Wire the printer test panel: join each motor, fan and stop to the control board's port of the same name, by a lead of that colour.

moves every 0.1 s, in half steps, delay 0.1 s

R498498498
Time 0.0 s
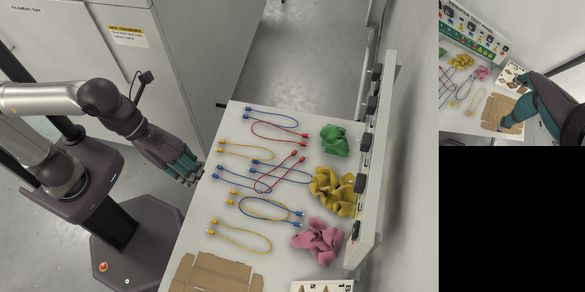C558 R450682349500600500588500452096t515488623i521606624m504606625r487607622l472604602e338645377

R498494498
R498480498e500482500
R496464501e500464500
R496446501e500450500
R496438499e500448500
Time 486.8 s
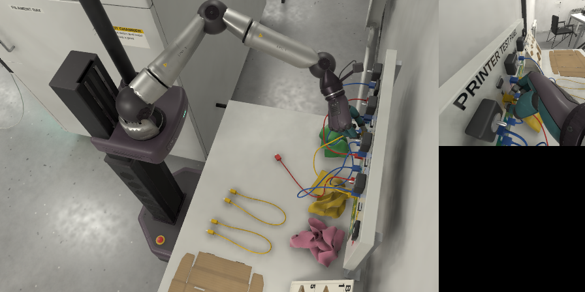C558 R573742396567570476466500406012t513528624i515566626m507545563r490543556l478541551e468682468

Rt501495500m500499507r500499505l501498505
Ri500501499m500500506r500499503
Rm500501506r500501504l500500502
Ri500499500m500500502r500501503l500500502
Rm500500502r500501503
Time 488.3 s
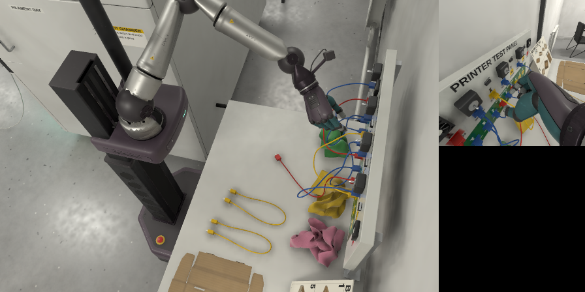C558 R554732403567574496501494400018t514523624i515570626m507543574r490540566l479539559e448660472

R403502514495432514500
R406514508497432514500
R408524502499432514500
R410534494499432514500e476420361
R414542488501432512500e490440357
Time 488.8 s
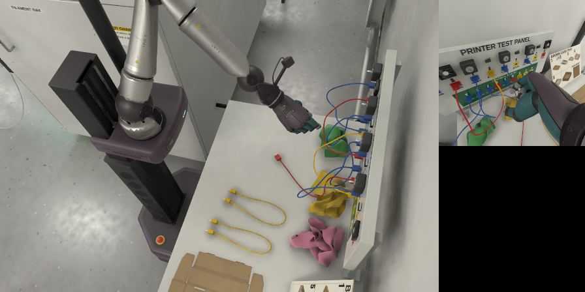C558 R534736405553581526551494414018t514523624i515570626m507543574r490540566l479539559e436638451

R421548482501432512500e510464372
R425556479503434512500e533488393
R427564473505436514500e560510419
R427574467507434514500
R428584459507434514500
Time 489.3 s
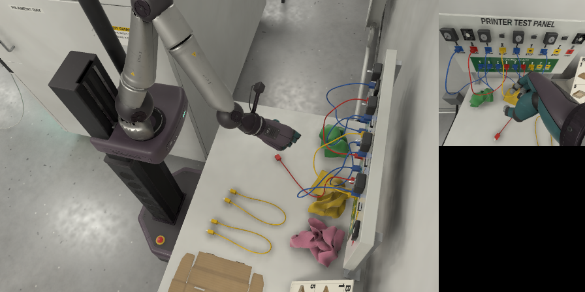C558 R517749402527584547586501449018t514523624i515570626m507543574r490540566l479539559e444636429

R428590455509432514500
R430596451511432513500
R434598449511432513500
R436600447514432511500
R440600449514432509500
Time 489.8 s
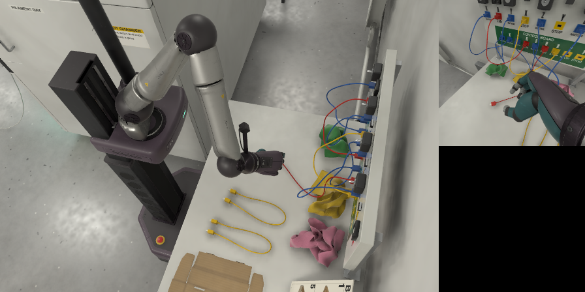C558 R501769393491581558599512498018t514523624i515570626m507543574r490540566l479539559e468654411

R442598451514432509500
R446596456514432507500
R450592458514432505500
R452586464516432501500
R455578470516432499500
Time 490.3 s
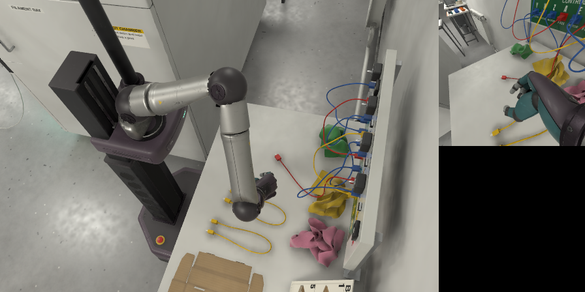C558 R489789383458574553586513549018t514523624i515570626m507543574r490540566l479539559e481681393

R459570478516432497500
R465560486516438497500
R470548495514444495500
R476540499510456494500
R482534503508464494500
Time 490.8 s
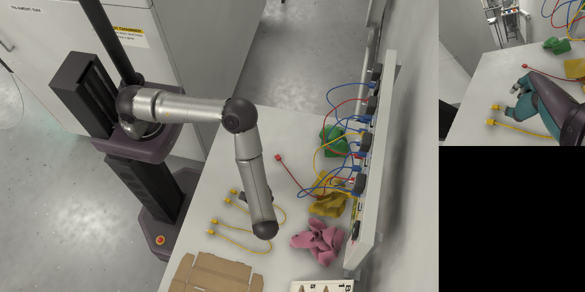C558 R481802380440570538556503583018t514523624i515570626m507543574r490540566l479539559e485699389

R486526505506476496500
R492516504504484496500
R496508502
hold
hold
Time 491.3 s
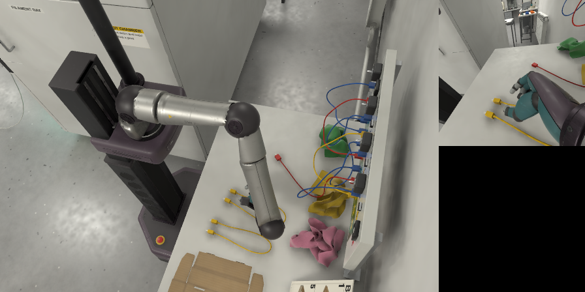C558 R479806380437571533546500589018t514523624i515570626m507543574r490540566l479539559e485703389

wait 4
R498500502
hold
hold
R475508515500498500500t501502500i500497499
R455516526500496500500t501509499i501489498m500500499r500501498l500500499
R447522532498494500500t501502500i501496499m500501500r500501500l501500500
R455522526498494500500t501510498i501490498m500501498r500500498l500500499
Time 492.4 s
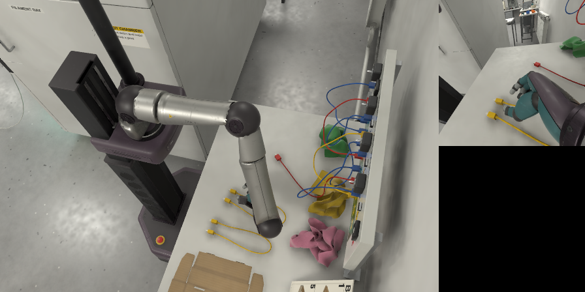C558 R475808383436570532545500590010t515528624i516564624m507543573r490540565l478539559e486703391

R471526517t500498501i499504501m500500501r500500501l500500501
R484530507
R494526502
R498520500
R500512500
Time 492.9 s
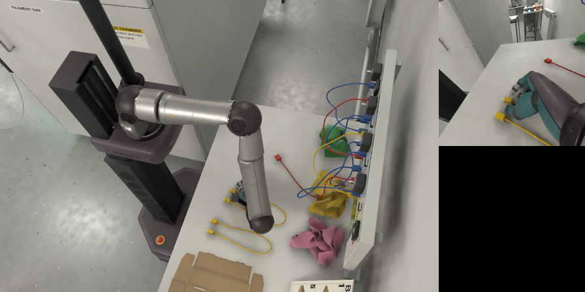C558 R470813386436571530543500591013t515527624i515567625m507543574r490541566l478539560e487707392

hold
hold
hold
Rt500506500i500496500
hold
Rt500506500i501496500
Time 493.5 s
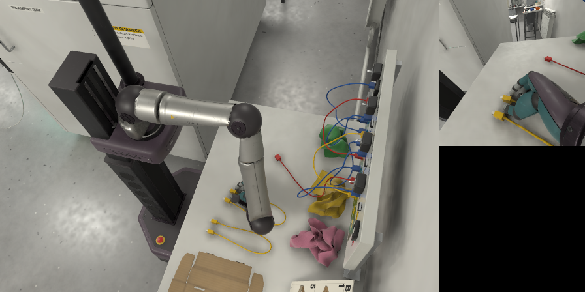C558 R470815386436571530543501590009t515530625i515565625m507543574r490541566l478539560e487707392

Rt500505500i501496500
Rt500504500i501496500
Rt500505500i500496500
Rt500505500i500496500
Rt500505498i500495498l500500499
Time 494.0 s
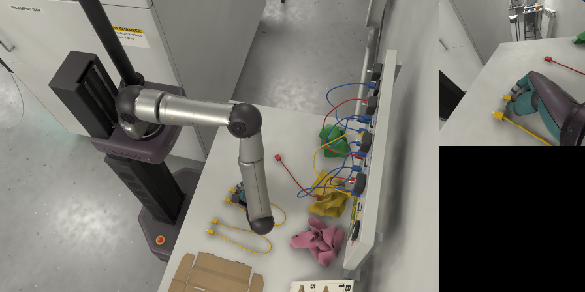C558 R470815386436571530543501590001t515536625i516560626m507543574r490541566l478539560e487707392

Rt501513495i502488495m500500497r500500497l501500498
Rt502520491i504480491l501500497
Rt502521491m500500497r500500497
Ri503480492m500500497r500500497l501500497
Rm500500497r500500497
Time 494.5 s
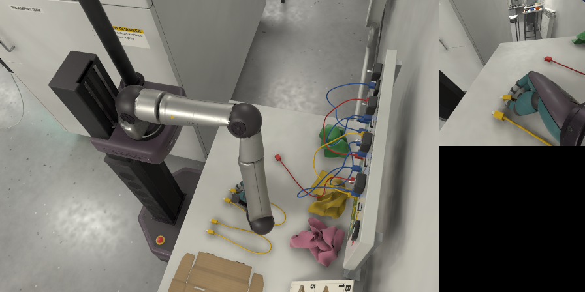C558 R470815386436571530543501590000t515538624i518559625m507543571r490540563l479539557e487707392

Rm500500497r500500497l501501498
R498496500m500500497r500500497l500500498
R498484500
R498468500m500500497r500501497l500500498
R498442500
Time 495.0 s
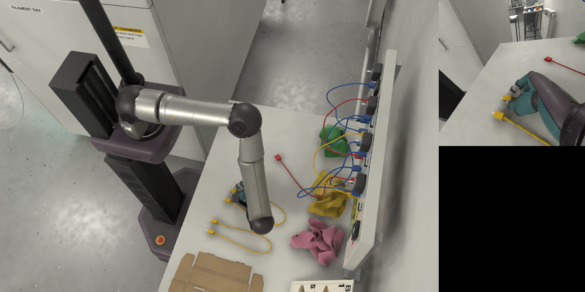C558 R470813386436571530543500590000t513539623i519559625m507543566r490540559l479539553e487705392

R498424500
R498436500m500501498r499501499l500501499
hold
hold
Rm500501499r500501499l500501499
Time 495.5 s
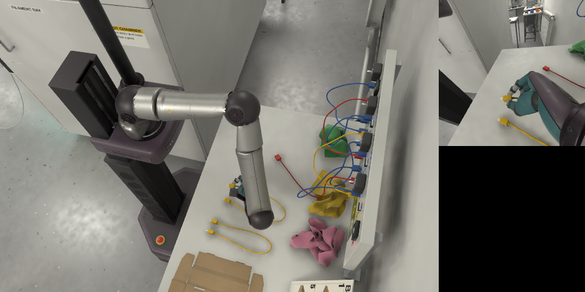C558 R470802386436571530543501590000t513539623i519559625m507544563r490542557l479541552e486697394

hold
R498496500500502500500
R498484498500516500500
R498468494498534498500
R498456490496550496500
R499452488496560494500
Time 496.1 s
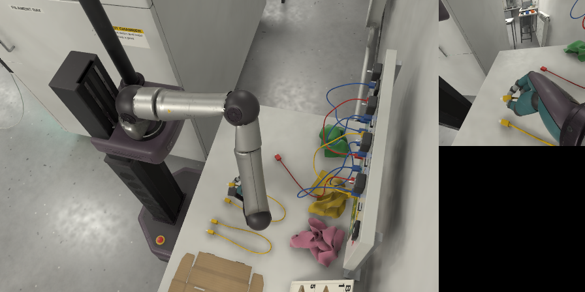C558 R470799386440571537553501585000t513539623i519559625m507545562r490542556l478541551e484692392

R503452486494568492500
R503452482492576492500
R505452480491582488500
R505452478491588486500
R507454478491592484500
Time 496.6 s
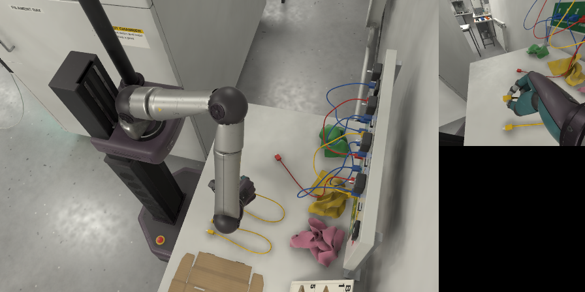C558 R473789383472577557589499545000t513539623i519559625m507545562r490542556l478541551e476677384

R509454476491596482500e453436480
R511456476489596479500
R513458475489598479500
R517460473491598480500
R519462471495600484500
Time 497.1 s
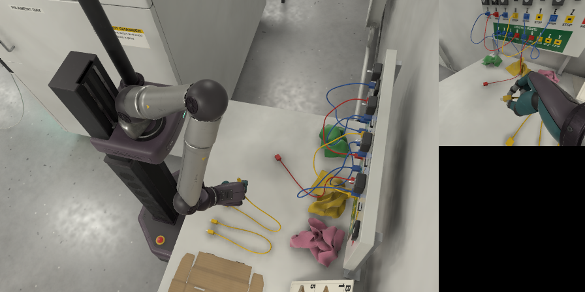C558 R478779377525581552596486475000t513539623i519559625m507545562r490542556l478541551e466665380

R525464469498598492500
R529466467506598498500e485444559
R534468465516594503500
R538470464524590503500
R542474462532584503500
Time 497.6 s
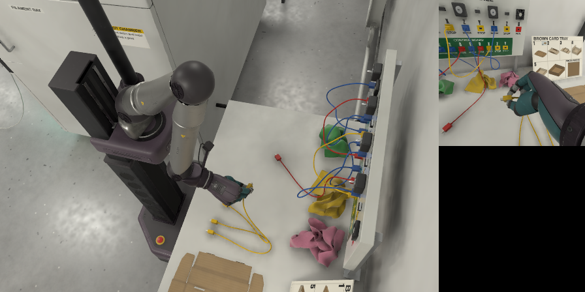C558 R485772369557579523554486417000t512539623i519559625m507545562r490542556l478541551e460652391

R546476460538578502500
R550478458546570500500
R554480458550562498500
R556484456556554496500
R556488454560548497500
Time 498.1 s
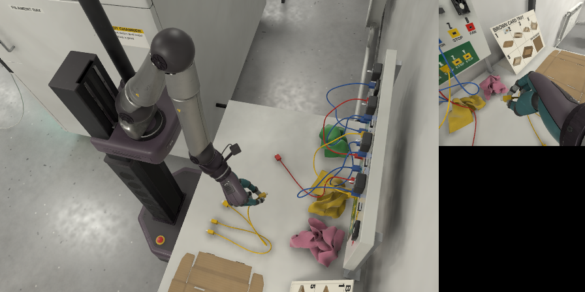C558 R496768359566574514503516401000t512539623i519559625m507545562r490542556l478541551e450641398

R556492454564540497500t506519492r500501500
R556494454566534497500
R556496456566526497500
R556498458564522497500
R560500461566518495500
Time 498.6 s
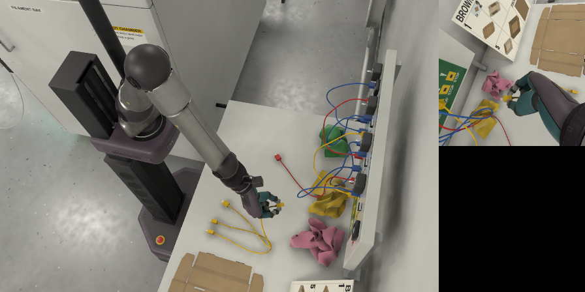C558 R509766351574562528478561423000t513539623i519559625m507545562r490543556l478541551e435643376

R564502463568514495500
R566504467570512495500
R567506471568512495500
R569508479566512495500
R569510487564514495500
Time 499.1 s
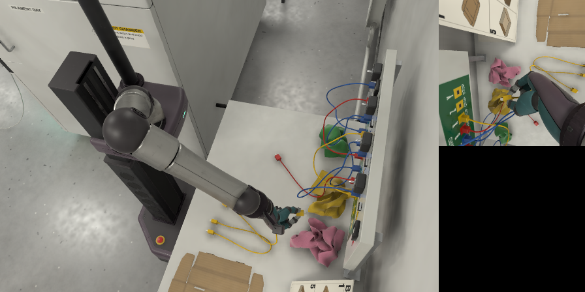C558 R524767344579541545473590466000t513539623i519559625m507545562r490543556l478541551e427663351

R568508495560514495500
R568508501556516494500
R570504511550518492500
R567502517546522492500
R565498527536516494500
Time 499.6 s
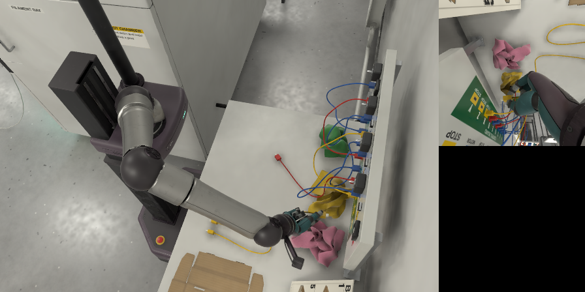C558 R539767343586517548476597510000t513539623i519559625m507545562r490543556l478541551e432681342

R561498533526506495500
R545496528514500497500
R523498519506498498500
hold
hold
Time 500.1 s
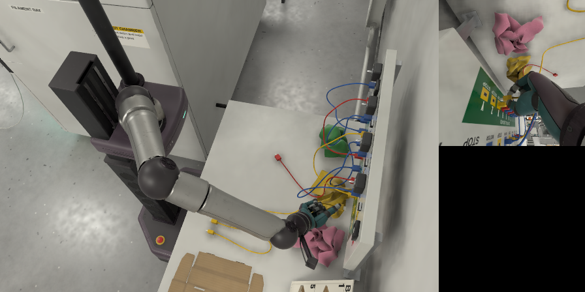C558 R550767348589507546479594526000t513539623i519559625m507545562r490543556l478541551e438687342

hold
Rt507519493
hold
hold
hold
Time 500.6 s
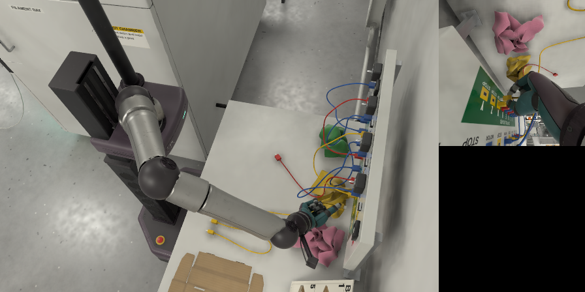C558 R550767348589507546479594526000t513539623i519559625m507545562r490543556l478541551e438687342

hold
hold
hold
hold
hold
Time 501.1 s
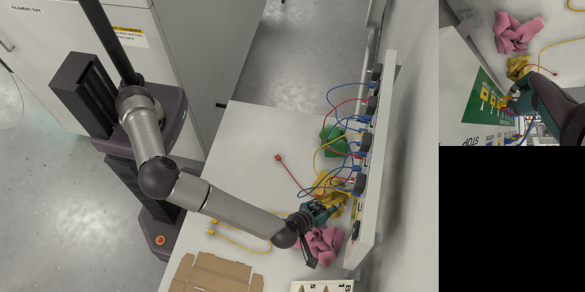C558 R550767348589507546479594526000t513539624i519559625m507545562r490543556l478541551e438687342

R510496498500502498500e504510498
R520496495e510518498
R526496493498502498500e516518501
R522496493e518512505
R516498495
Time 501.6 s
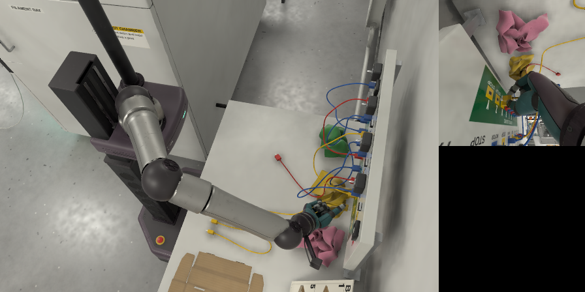C558 R554767347589507545480595525000t513539624i519559625m507545562r490543556l478541551e440690342

R512498499
hold
hold
R502498500
hold
